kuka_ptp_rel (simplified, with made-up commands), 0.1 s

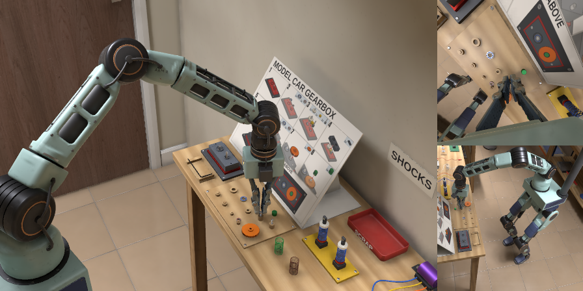R joints -15 55 -42 85 42 57 86, 588 -116 42, 0 0 -100, 82 -57 0, 5. Torso joints 362. Base. Camera -190 -873 1104, 50 60 -62, 76 -65 -1

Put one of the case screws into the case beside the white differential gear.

PTP_REL {A1 -0.06, A2 -0.19, A3 -0.10, A4 0.00, A5 -0.12, A6 0.17, A7 0.07}
GRIP(0.0)
